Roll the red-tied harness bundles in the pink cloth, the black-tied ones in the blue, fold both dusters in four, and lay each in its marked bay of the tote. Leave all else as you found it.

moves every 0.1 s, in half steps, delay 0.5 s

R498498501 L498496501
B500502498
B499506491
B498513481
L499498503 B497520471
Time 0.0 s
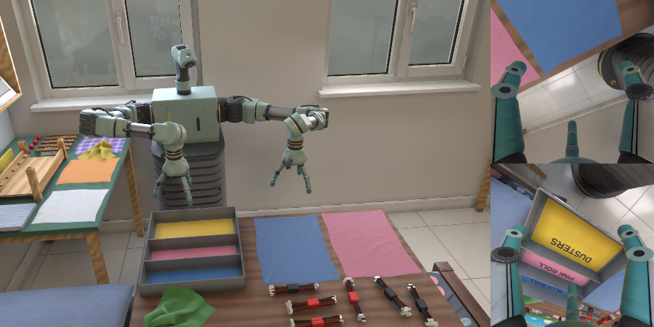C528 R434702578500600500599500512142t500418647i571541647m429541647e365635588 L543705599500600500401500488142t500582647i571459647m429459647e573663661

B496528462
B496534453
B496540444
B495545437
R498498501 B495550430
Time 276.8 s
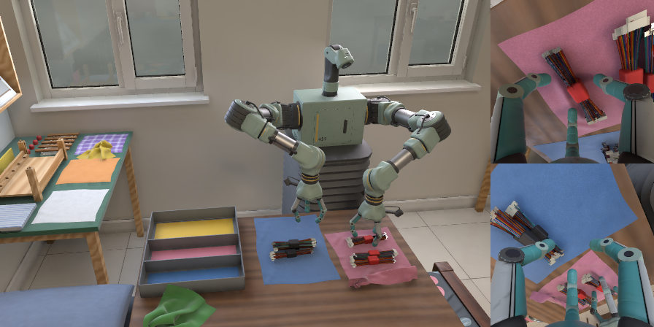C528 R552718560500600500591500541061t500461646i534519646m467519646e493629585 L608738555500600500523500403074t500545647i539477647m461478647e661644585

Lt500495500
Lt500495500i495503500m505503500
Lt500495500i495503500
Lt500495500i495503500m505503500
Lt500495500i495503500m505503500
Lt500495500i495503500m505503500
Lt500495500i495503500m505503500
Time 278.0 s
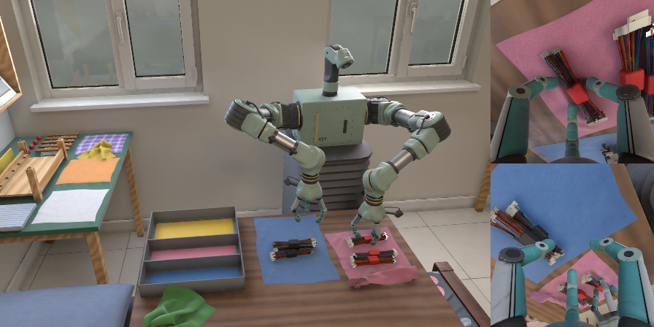C528 R552718560500600500591500541061t500461646i534519646m467519646e493629585 L608738555500600500523500403046t500531647i527485647m473484647e661644585

Lt500495500i495503500m505503500
Lt500501500i495503500m505503500
Lt500501499i494504499m505503499
Li494504499m505504499
Li494504499m505504499
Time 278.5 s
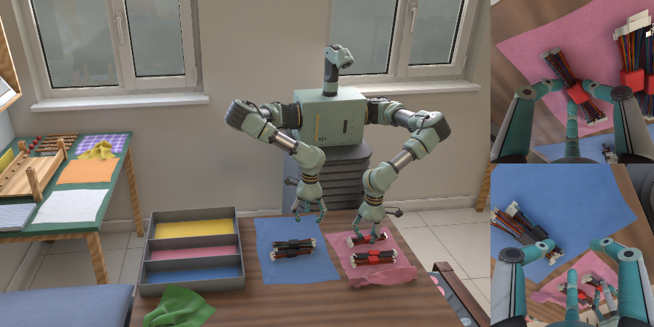C528 R552718560500600500591500541061t500461646i534519646m467519646e493629585 L608738555500600500523500403031t500524647i520488647m480488647e661644585

Lt500499500i495504500m505503500
Lt500499500i495504500m504503500
Lt500499500i495504499m505503500
Li494505499m505504500
Li494505498m505504499
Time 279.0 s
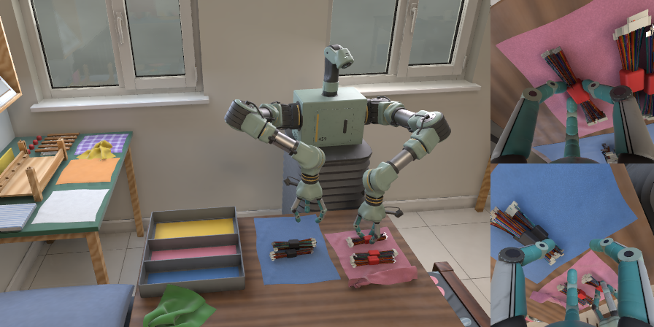C528 R552718560500600500591500541061t500461646i534519646m467519646e493629585 L608738555500600500523500403023t500526647i513491647m486491647e661644585

Li494505499m506504499
Lt500495498i496504497m504503497
Lt500490496i490507493m509506493
Lt500485494i485510488m515509489
Lt500484494i483511488m516510489
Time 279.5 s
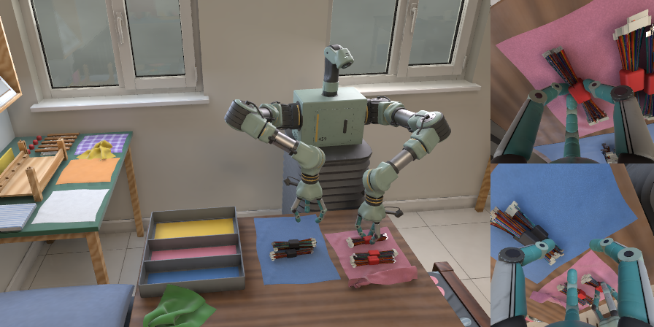C528 R552718560500600500591500541061t500461646i534519646m467519646e493629585 L608738555500600500523500403017t500527647i509494648m491494648e661644585

Li484511489
hold
hold
L502490503
L502482503
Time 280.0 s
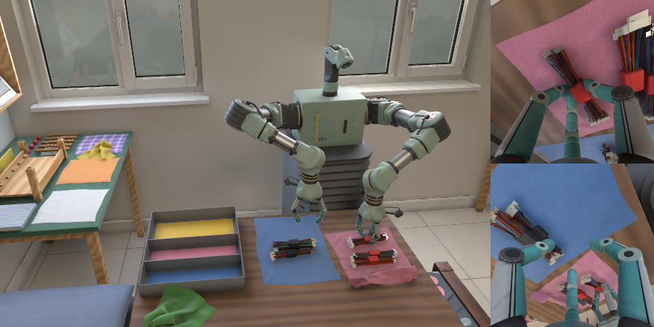C528 R552718560500600500591500541061t500461646i534519646m467519646e493629585 L608738555500600500523500403012t500527647i505495646m494496646e661644585

L501470502
L501462497
L499456491500502500500
L499454479500504500500
L498456461500508500500
L497464443500510500500
L497476433500510500500
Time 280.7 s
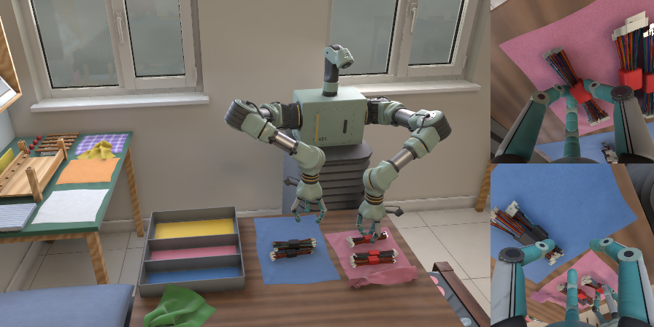C528 R552718560500600500591500541061t500461646i534519646m467519646e493629585 L608736555500600500523500403011t500527647i505495647m494496646e662642585

L495486429500510500500
L496494431500508500500
L498496430498508501500
L499496439498508501500
L499498451
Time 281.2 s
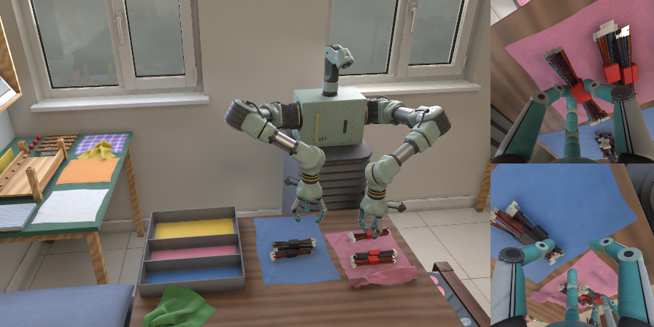C528 R552718560500600500591500541061t500461646i534519646m467519646e493629585 L608728547500600500519500402011t500527647i505495647m494496646e659639585

L499496469
hold
hold
hold
hold
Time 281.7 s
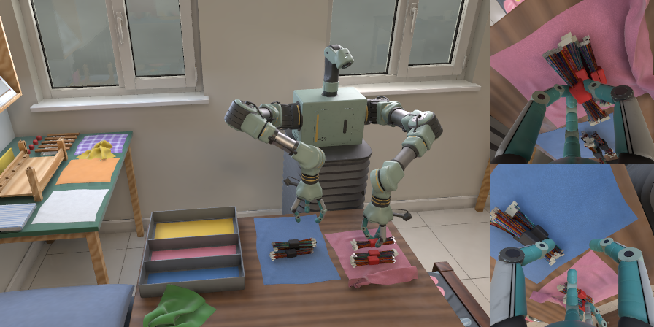C528 R552718560500600500591500541061t500461646i534519646m467519646e493629585 L607727534500600500514500401011t500527647i505495647m494496646e651644583

L502502503500502500500
L503508501
L503514501500504500500
L503518501500506500500
L503518501
L501516502
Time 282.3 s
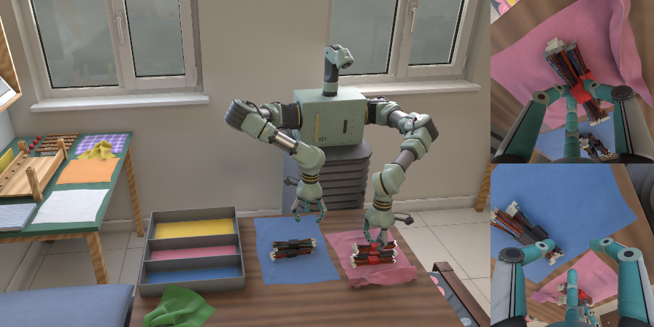C528 R552718560500600500591500541061t500461646i534519646m467519646e493629585 L607728531500600500512500401011t500527647i505495647m494496646e650645583

L501514502
L502510503
L502506503
hold
L502502503
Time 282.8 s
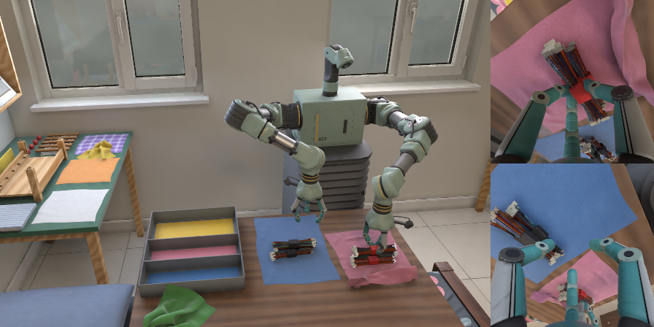C528 R552718560500600500591500541061t500461646i534519646m467519646e493629585 L607731531500600500509500400011t500527647i505495647m494496646e649648582

hold
hold
Lt500492498i492506495m508505496
Lt500501500i500501500m500501500
Lt500502500i501499500m499499500
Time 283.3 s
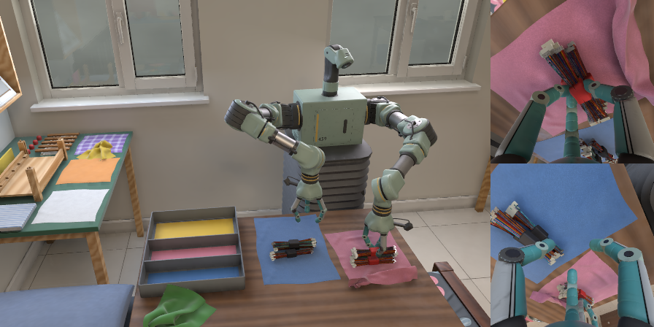C528 R552718560500600500591500541061t500461646i534519646m467519646e493629585 L607732531500600500509500400011t500526647i505495647m494496646e649649582

Lt500503500i502499500m498499500
Lt500503499i503498499m497498499
Lt500507500i510495500m489495500
Lt500514500i523488500m479489501
Lt500513500i523489500m478489501
Lt500506500
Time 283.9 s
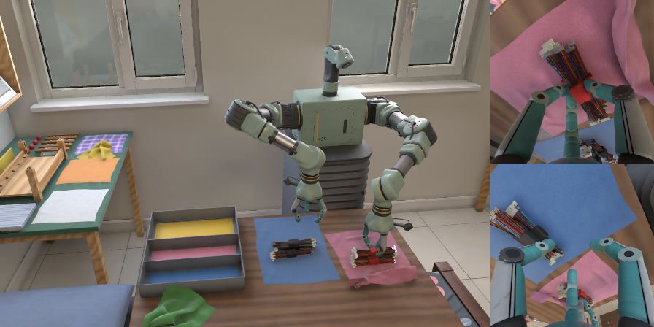C528 R552718560500600500591500541061t500461646i534519646m467519646e493629585 L607733531500600500509500400015t500529647i507494647m493494646e649649582

Lt500499500
Lt500495500i503499500m497498500
Lt500495500
hold
hold
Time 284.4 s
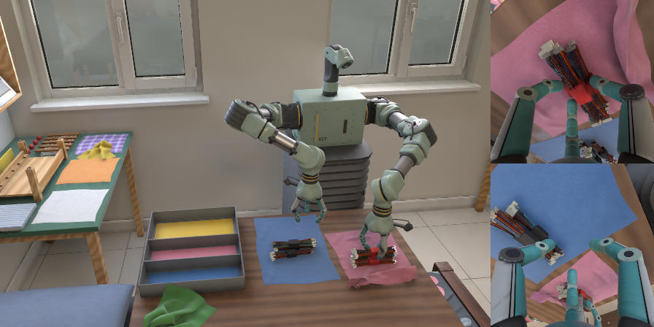C528 R552718560500600500591500541061t500461646i534519646m467519646e493629585 L607733531500600500509500400058t500543647i529483647m471483647e649649582

hold
hold
hold
hold
R509500503500502500500 L502490503
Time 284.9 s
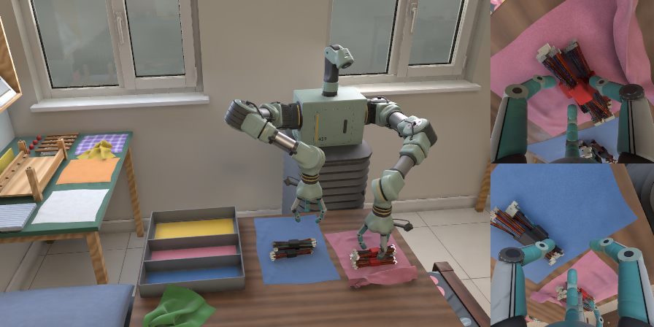C528 R552718560500600500591500541061t500461646i534519646m467519646e493629585 L607733531500600500509500400058t500538647i532482647m468482647e649649582

R518502505500504500500 L501480502
R529506505500510500500 L501468502
R538510507498512501500 L501460502
R540512507500516500500 L502458503500496500500
R540512507500516500500 L504458507500490500500
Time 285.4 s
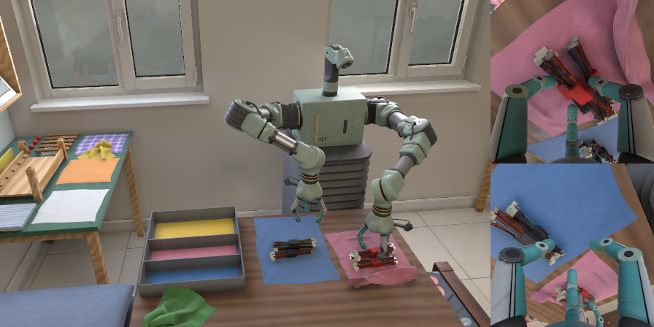C528 R552718560500600500591499541061t500461646i534519646m467519646e493629585 L607733531500600500509500400058t500537647i532482647m468482647e649649582

R537510505500514500500 L513462513500478500500
R535508503500512500500 L522464524500466500500
R533506503500510500500 L535468537500456500500
R532506501500510500500 L545470547498452501500
R529506501500510500500 L549476554500450500500
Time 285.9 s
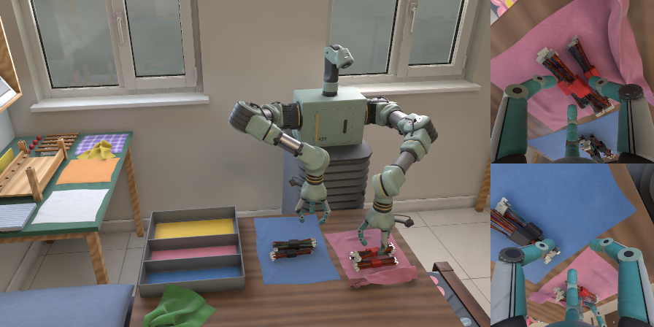C528 R559721561500600500594500533061t500461646i534519646m467519646e499630582 L607726531500600500511500401058t500537647i532482647m468482647e650645583

R526506500498510501500 L548482557500450500500
R526506500498510501500 L540488555500452500500
R526506500e528504489 L535494554500452500500
R526506500500506500500e531504489 L528500551500450500500
R526504500500504500500 L525504550500450500500
